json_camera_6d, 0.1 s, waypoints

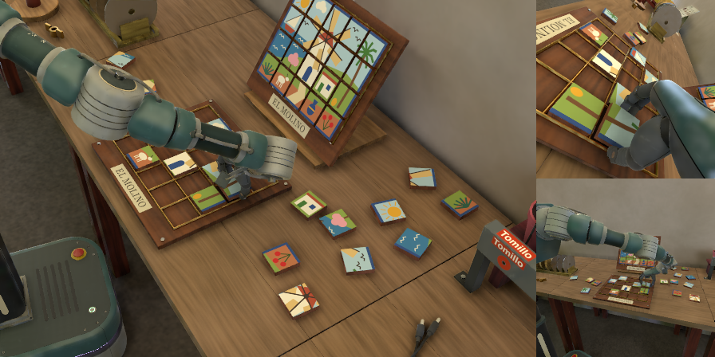R -71 9 1386, -9 59 80, -53 -71 47, 53, tips 16 14 125, 23 82 125, 6 82 125, -10 42 56, -22 42 51. Base. Camera 1848, 1 -71 -71
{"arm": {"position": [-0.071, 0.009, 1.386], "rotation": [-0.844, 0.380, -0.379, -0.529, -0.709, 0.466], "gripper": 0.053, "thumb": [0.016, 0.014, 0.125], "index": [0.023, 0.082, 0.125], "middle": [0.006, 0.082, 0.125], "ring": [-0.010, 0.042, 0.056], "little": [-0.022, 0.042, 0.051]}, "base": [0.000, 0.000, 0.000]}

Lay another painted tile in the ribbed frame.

{"arm": {"position": [-0.072, 0.012, 1.387], "rotation": [-0.849, 0.375, -0.372, -0.522, -0.705, 0.480], "gripper": 0.038, "thumb": [0.016, 0.026, 0.122], "index": [0.023, 0.077, 0.125], "middle": [0.006, 0.074, 0.124], "ring": [-0.010, 0.042, 0.056], "little": [-0.022, 0.042, 0.051]}, "base": [0.000, 0.000, 0.000]}
